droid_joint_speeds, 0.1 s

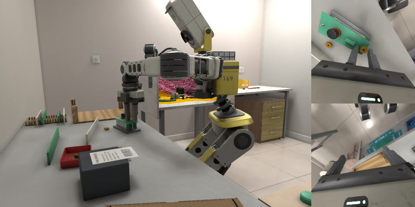R joints 100 52 -76 129 -71 103 -99, 310 -171 915, 0 0 -100, 0 100 0, 110. L joints 94 58 -95 118 -89 88 -65, 387 226 807, 0 0 -100, -82 57 0, 29. Torso joints 259. Base. Camera 284 1124 1022, 0 -99 -17, -100 0 -2

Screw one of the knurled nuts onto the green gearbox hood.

[0.00, 0.00, 0.00, 0.00, 0.00, 0.00, 0.00, 0.00, -0.05, 0.02, 0.07, 0.04, -0.01, 0.04, 2.09, 0.68, 0.000, 0.000, 0.000, 0.00]
